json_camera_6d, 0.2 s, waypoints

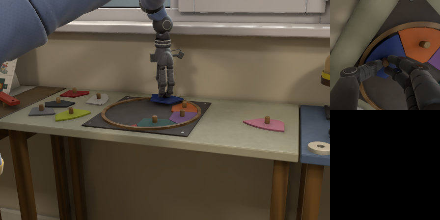R -5 -73 1551, 1 95 31, 28 30 -91, 6, tips 0 -16 177, 15 15 179, -15 9 177. Base. Camera 455, -2 -95 -31
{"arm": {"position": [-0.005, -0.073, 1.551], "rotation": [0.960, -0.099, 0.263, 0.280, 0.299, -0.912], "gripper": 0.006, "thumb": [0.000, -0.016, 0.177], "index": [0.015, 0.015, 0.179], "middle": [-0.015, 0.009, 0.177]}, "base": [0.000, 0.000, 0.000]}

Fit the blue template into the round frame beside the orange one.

{"arm": {"position": [-0.005, -0.073, 1.551], "rotation": [0.961, -0.105, 0.254, 0.275, 0.299, -0.914], "gripper": 0.000, "thumb": [0.000, -0.013, 0.176], "index": [0.015, 0.011, 0.177], "middle": [-0.015, 0.010, 0.178]}, "base": [0.000, 0.000, 0.000]}
